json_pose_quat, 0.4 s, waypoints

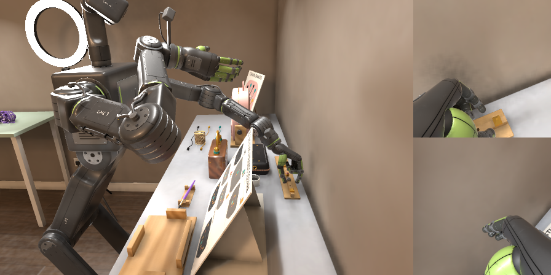R 412 -21 509, 45 89 -1, 82 -42 -38, 96, tips 15 -12 123, 21 106 124, 4 106 125, -13 107 122, -28 104 102. L 642 62 58, 1 -39 -92, -100 -1 0, 16, tips 15 -25 124, 15 -68 125, 6 -43 74, -10 -40 66, -21 -40 59. Base. Camera 476 -870 577, -14 93 -35, 99 13 -5
{"right": {"position": [0.412, -0.021, 0.509], "rotation": [0.476, -0.668, -0.247, -0.516], "gripper": 0.096, "thumb": [0.015, -0.012, 0.123], "index": [0.021, 0.106, 0.124], "middle": [0.004, 0.106, 0.125], "ring": [-0.013, 0.107, 0.122], "little": [-0.028, 0.104, 0.102]}, "left": {"position": [0.642, 0.062, 0.058], "rotation": [0.138, 0.696, -0.690, 0.141], "gripper": 0.016, "thumb": [0.015, -0.025, 0.124], "index": [0.015, -0.068, 0.125], "middle": [0.006, -0.043, 0.074], "ring": [-0.010, -0.040, 0.066], "little": [-0.021, -0.040, 0.059]}, "base": [0.000, 0.000, 0.000]}

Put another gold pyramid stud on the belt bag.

{"right": {"position": [0.412, -0.021, 0.508]}, "left": {"position": [0.645, 0.043, 0.040], "gripper": 0.015}}
